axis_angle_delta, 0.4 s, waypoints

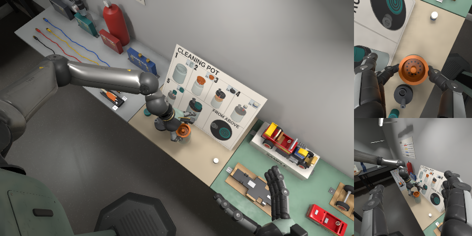R 509 -107 438, 15 98 -10, 98 -16 -11, 126, tips 0 -75 145, 23 74 147, 0 74 147, -23 74 147. L 529 203 100, 28 -25 -93, -79 -61 -8, 50, tips 0 36 145, 23 -81 144, 0 -32 146, -23 -77 145. Camera 346 -81 999, 20 35 -92, 84 -54 -3

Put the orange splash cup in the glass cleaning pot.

right position: 0.0 0.0 0.0; rotation: -0.27 -0.96 0.02 0.1
left position: -0.1 0.1 -0.1; rotation: 0.54 -0.79 0.29 0.1; gripper: 5.1; thumb: 0.0 0.1 0.0; index: 0.0 0.0 0.0; middle: 0.0 -0.1 0.0; ring: 0.0 0.0 0.0
